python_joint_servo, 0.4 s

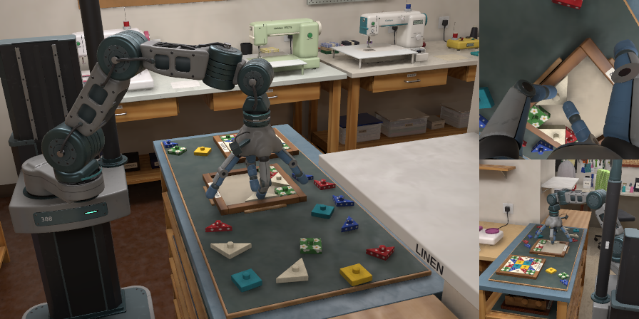R joints -31 -33 29 77 0 74 -116, 398 481 44, 0 -1 -100, -100 0 0, 21, tips 0 -18 157, 112 0 148, 0 22 158, -112 0 148. Torso joints 499. Base. Camera 1373 183 547, -89 23 -39, 27 96 -4
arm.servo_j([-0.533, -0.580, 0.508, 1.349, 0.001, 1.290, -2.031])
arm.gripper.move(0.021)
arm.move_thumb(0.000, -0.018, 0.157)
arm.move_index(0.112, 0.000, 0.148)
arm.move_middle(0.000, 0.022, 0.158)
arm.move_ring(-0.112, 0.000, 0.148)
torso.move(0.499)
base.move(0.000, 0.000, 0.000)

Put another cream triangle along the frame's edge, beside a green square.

arm.servo_j([-0.533, -0.581, 0.509, 1.348, 0.004, 1.289, -2.033])
arm.gripper.move(0.026)
arm.move_thumb(0.000, -0.022, 0.158)
arm.move_index(0.124, 0.000, 0.138)
arm.move_middle(0.000, 0.022, 0.157)
arm.move_ring(-0.125, 0.000, 0.138)
